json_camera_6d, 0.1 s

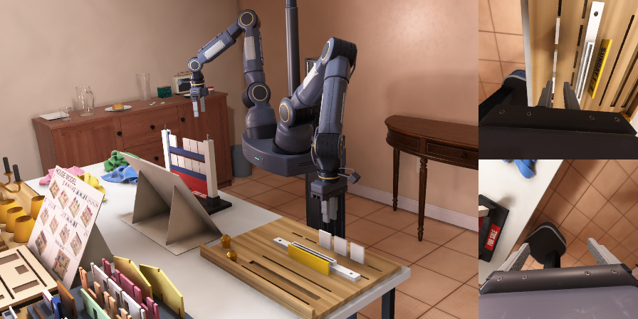R -188 -229 2292, 7 95 29, 19 -30 93, 110. L 273 173 1443, 7 95 30, -78 24 -58, 20. Base. Camera 737, -7 -95 -29
{"right": {"position": [-0.188, -0.229, 2.292], "rotation": [-0.980, 0.008, 0.200, 0.189, -0.300, 0.935], "gripper": 0.110}, "left": {"position": [0.273, 0.173, 1.443], "rotation": [0.621, 0.195, -0.759, -0.781, 0.237, -0.578], "gripper": 0.020}, "base": [0.000, 0.000, 0.000]}

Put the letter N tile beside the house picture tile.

{"right": {"position": [-0.188, -0.229, 2.292], "rotation": [-0.980, 0.007, 0.200, 0.189, -0.300, 0.935], "gripper": 0.110}, "left": {"position": [0.299, 0.201, 1.434], "rotation": [0.615, 0.193, -0.765, -0.786, 0.230, -0.574], "gripper": 0.020}, "base": [0.000, 0.000, 0.000]}
